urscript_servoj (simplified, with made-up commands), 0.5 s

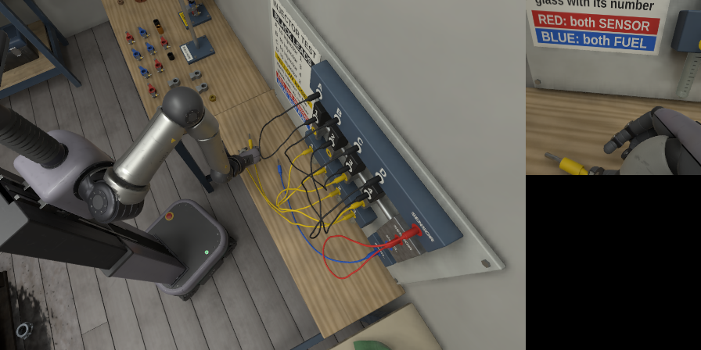R joints 120 3 -13 126 -18 62 68, 471 -188 853, 43 55 -72, 77 -64 -3, 10, tips 13 23 104, 13 55 105, 6 36 62, -8 34 55. Torso joints 777. Base. Camera 174 -617 1819, 24 31 -92, 66 -75 -8
servoj([2.0914, 0.0540, -0.2233, 2.2067, -0.3142, 1.0838, 1.1941])
rq_move(225)
set_thumb([0.013, 0.023, 0.104])
set_index([0.013, 0.055, 0.105])
set_middle([0.006, 0.036, 0.062])
set_ring([-0.008, 0.034, 0.055])
set_torso([0.777])
set_base([0.000, 0.000, 0.0000])

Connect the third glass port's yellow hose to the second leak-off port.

servoj([1.9343, -0.0035, -0.1371, 2.0377, -0.1813, 1.0527, 1.1757])
set_base([0.000, 0.000, -0.0001])
